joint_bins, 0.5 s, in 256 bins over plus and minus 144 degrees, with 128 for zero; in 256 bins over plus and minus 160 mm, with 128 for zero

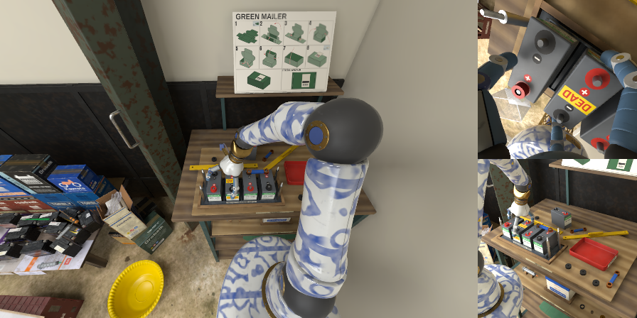R joints 9 20 29 117 15 39 97, 437 195 952, 0 35 -94, 0 -94 -35, 125, tips 0 -65 147, 60 34 146, -66 37 146. Torso joints 526. Base. Camera 19 148 1549, 67 -2 -74, -4 -100 0

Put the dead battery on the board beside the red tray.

128 128 128 128 128 128 128 125 128 145 128 100 112 126 157 112 130 128 128 128 128
